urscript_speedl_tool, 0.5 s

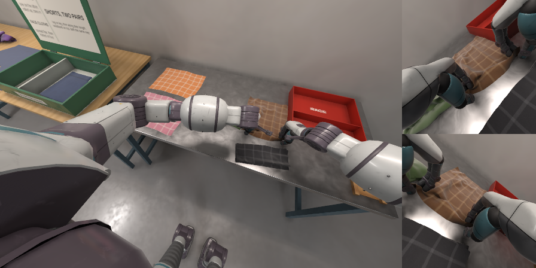R 432 649 381, 0 100 1, 21 -1 98, 13, tips 22 42 153, 30 76 155, 6 75 155. L 257 650 442, 1 100 1, -50 1 -87, 16, tips 22 -41 153, 30 -77 154, 6 -76 154. Base. Head 24 57. Camera 670, 0 84 54, 100 0 0

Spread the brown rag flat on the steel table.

speedl(in_tool([-0.001, -0.010, 0.001, -0.02, 0.01, -0.02]), a=5) # right
rq_move(195) # right
set_thumb([-0.002, -0.017, -0.002]) # right
set_index([0.000, 0.008, 0.000]) # right
set_middle([0.000, 0.009, 0.000]) # right
speedl(in_tool([-0.004, 0.014, 0.000, 0.03, 0.00, 0.12]), a=5) # left
rq_move(164) # left
set_thumb([-0.001, 0.023, 0.000]) # left
set_index([0.000, -0.017, -0.001]) # left
set_middle([0.000, -0.019, -0.001]) # left
set_base([0.000, 0.000, 0.000])
set_head([0.00, 0.00])
